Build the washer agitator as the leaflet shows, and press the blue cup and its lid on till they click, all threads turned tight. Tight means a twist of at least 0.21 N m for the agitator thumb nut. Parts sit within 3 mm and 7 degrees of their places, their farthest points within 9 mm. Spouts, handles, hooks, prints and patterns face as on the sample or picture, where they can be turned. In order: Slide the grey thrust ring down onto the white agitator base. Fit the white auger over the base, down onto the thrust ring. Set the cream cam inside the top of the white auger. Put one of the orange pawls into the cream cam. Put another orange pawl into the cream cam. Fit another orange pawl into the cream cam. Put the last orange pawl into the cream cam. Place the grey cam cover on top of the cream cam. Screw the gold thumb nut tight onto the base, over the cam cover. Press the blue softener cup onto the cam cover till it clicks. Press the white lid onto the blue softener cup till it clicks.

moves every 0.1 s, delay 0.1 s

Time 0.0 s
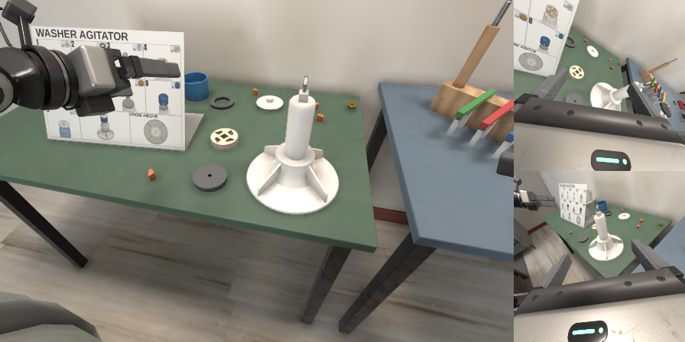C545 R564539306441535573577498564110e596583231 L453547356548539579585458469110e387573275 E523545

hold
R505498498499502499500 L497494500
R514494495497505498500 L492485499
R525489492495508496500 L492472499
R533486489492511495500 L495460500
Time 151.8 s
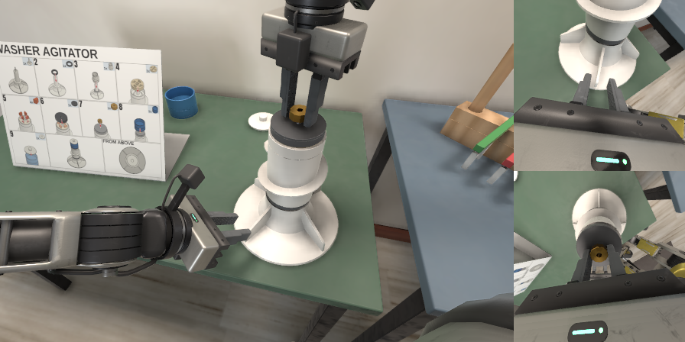C546 R512553333500600500568500427029e582509318 L489599316562564545559500419030e391538270 E478546

R502501500500548500500e502494497
R502501500500530500500
R502500500500511499500
hold
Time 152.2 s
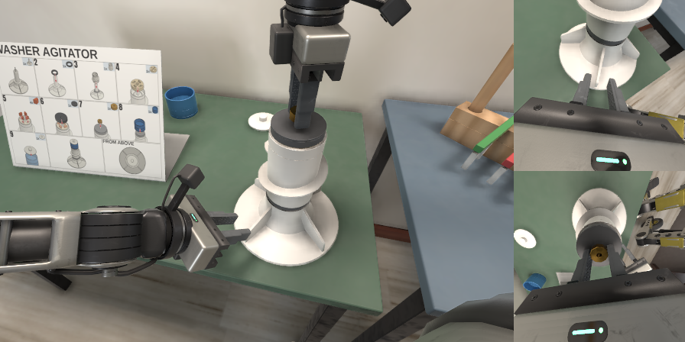C546 R512553333499600500510500400029e582507317 L489599316562564545559500419030e391538270 E478546

hold
R502500499500500500511 L504504503
R502500499500496500500 L507509506
R501500500500475499500 L509512507500499500500e510511507
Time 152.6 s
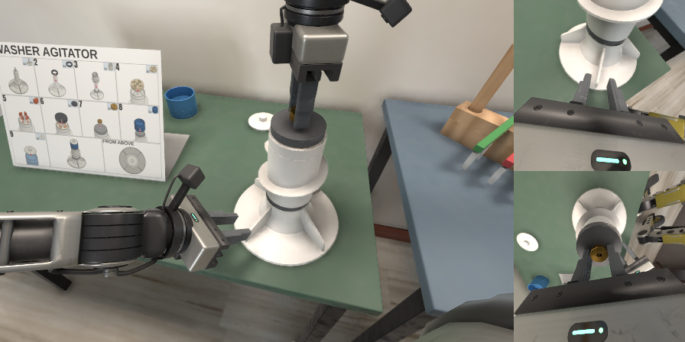C546 R512553333499600500507500400035e582507317 L489600317562564545559500419030e392539270 E478546

R500501500500454499500 L510512507e510511507
R500501500500445500500 L510512507e510512506
R500500500500443500500 L509512507e510512505
R500500500500443500500 L508511506501499500500e509512504
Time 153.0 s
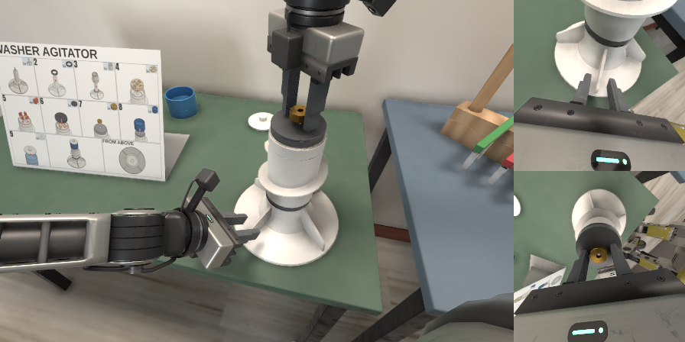C546 R512553333500600500561500420040e582509318 L494605320562564545559500420030e396544273 E478546

R500500500500443500500 L507510505
R500500500500443500500 L505506503
R500500500500443500500e500503501 L501501501500500500485
R500500500500443500500
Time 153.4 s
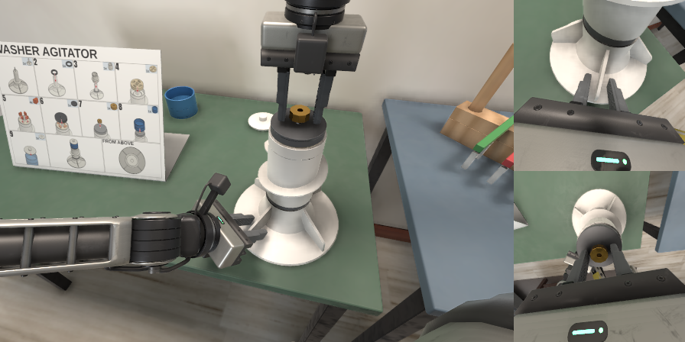C546 R512553333500600500600500495040e582511319 L497609322561564546560500420030e399548274 E478546

R500499500500443500500 L500500500500500500495
R500500500500443500500
R500501500500443500500 L500500500500500500497
R500500500500443500500e500503501
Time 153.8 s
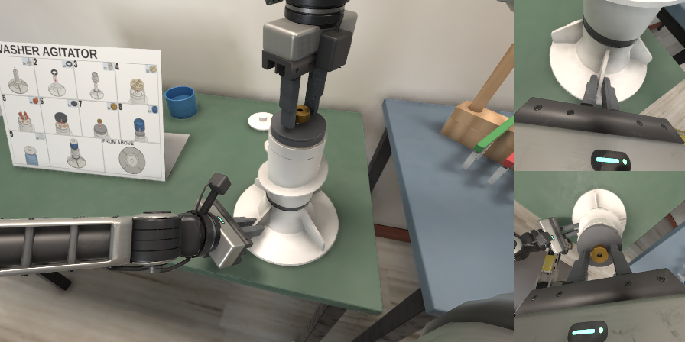C546 R512553333500600500568500573040e581514320 L497609322561564546560500420010e400548274 E478546

R500500500500443500500
R500500500500443500500
R500500500500443500500
R500500500500442500500e499503501
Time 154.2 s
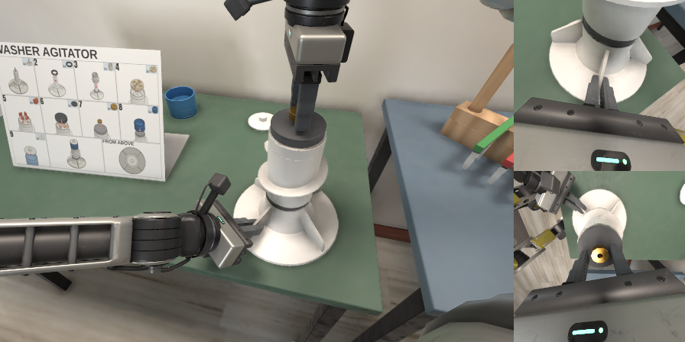C546 R512553333500600500488500599040e581516320 L497609322561564546560500420006e400548275 E478546

R500500500500442500500
R500500500500443500500
R500500500500444500500
R500500500499443500500e499503501
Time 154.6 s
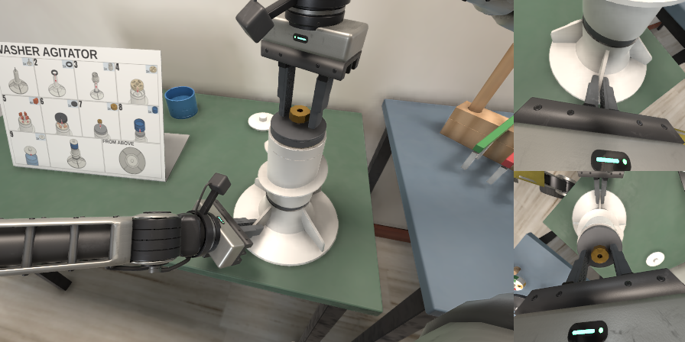C546 R512553333500600501416500554040e581518321 L497609322561564546560500420006e400548275 E478546

R500500500500443500500e500496499
R500500500500443500500e500495499
R500500500500443500500
R500500500500443500500
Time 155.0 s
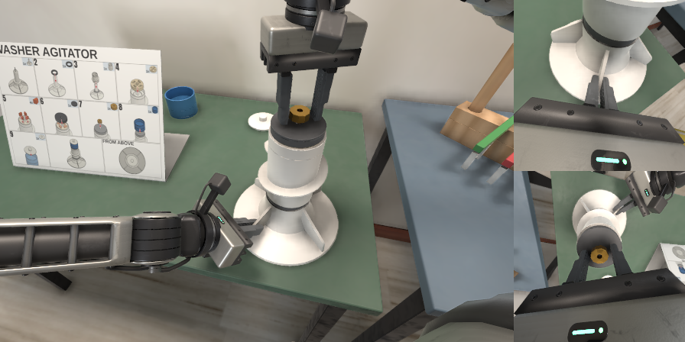C546 R512553333500600500404500471040e581518321 L497609322562564546560500420006e400548275 E478546

R500500500500447500500e498502501
R500500499500467500500
R500500500500488500500
R500500500
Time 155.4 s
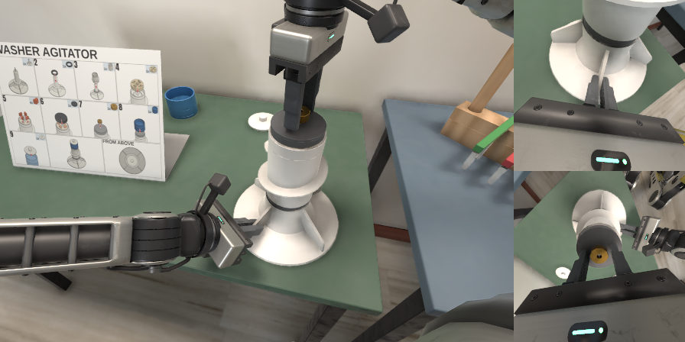C546 R512553333500600500446500416040e580519321 L497609322562564546560500420006e400548275 E478546

hold
hold
R499500501
R499500501500500500484
R499500501
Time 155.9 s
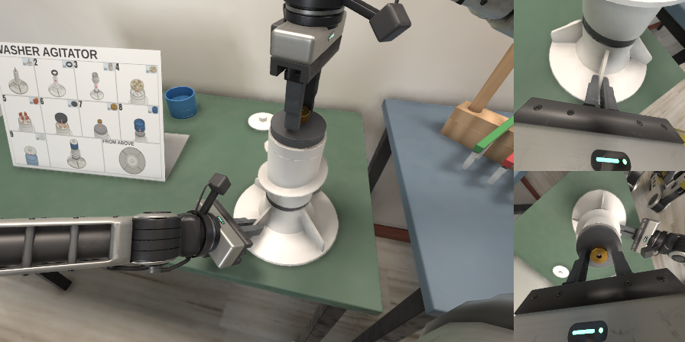C546 R512553333500600500448500414040e580519321 L497609322562564546560500420006e400548275 E478546

hold
hold
R500500500500504500500
R500500500500525500500
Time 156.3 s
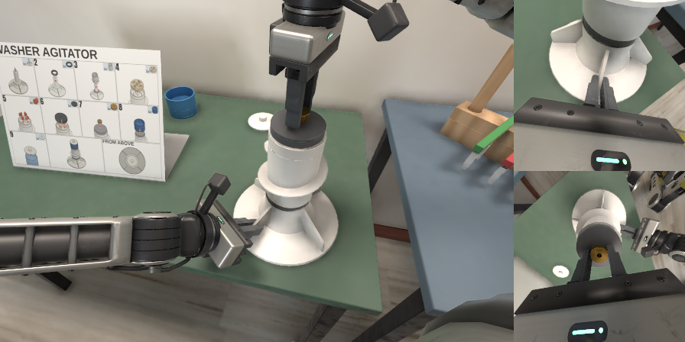C546 R512553333500600500448500414029e580519321 L497609322561564546560500420006e399548275 E478546

R500500500500546500500
R499500500500555500500
R499500500500557500500e501493498
R499500500500557500500
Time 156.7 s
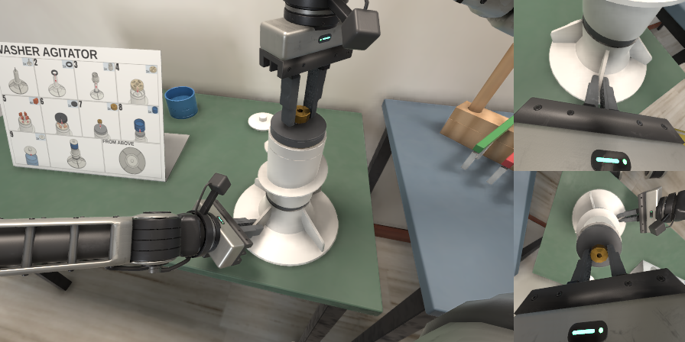C546 R512553333500600500410500457029e580518321 L497609322562564546560500420006e399548275 E478546

R499500500500557500500
R499500500500557500500
R499500500500557500500e501493498
R498500500500557500500
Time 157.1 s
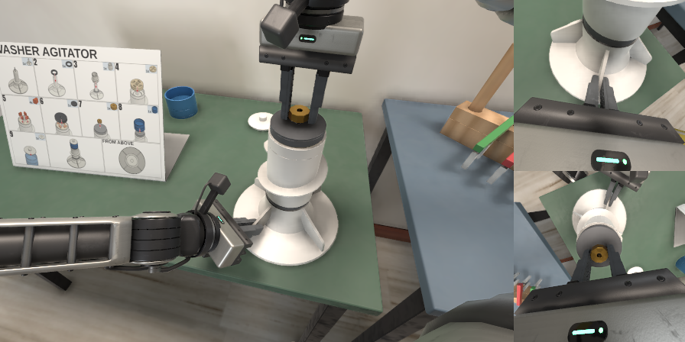C546 R512553333500600500409500541029e581516320 L496609322561564546560500420006e399548275 E478546

R498500500500557500500
R498500500500557500500
R498500500500557500500e501493498
R498500500500557500500
